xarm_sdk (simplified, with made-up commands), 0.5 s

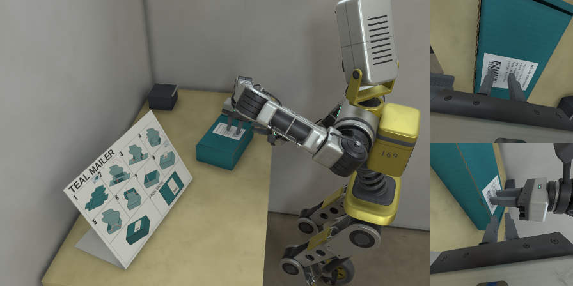R 401 -15 122, 93 -23 -30, 31 0 95, 16. L 487 -7 90, 16 0 -99, 99 3 16, 30. Base. Camera 24 1106 960, 35 -71 -62, -90 -44 0
right.set_servo_cartesian([400.7, -14.9, 122.0, 107.3, 4.1, 77.1])
right.set_gripper_position(124)
left.set_servo_cartesian([486.7, -6.8, 89.7, 171.1, 0.2, 91.5])
left.set_gripper_position(230)
base.move(0.0, 0.0, 0.0)

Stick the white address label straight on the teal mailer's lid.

right.set_servo_cartesian([401.3, -15.0, 121.5, 107.2, 4.2, 77.1])
left.set_servo_cartesian([491.8, 34.3, 141.9, 171.3, 0.0, 91.5])
left.set_gripper_position(231)
base.move(0.1, 0.0, 0.0)
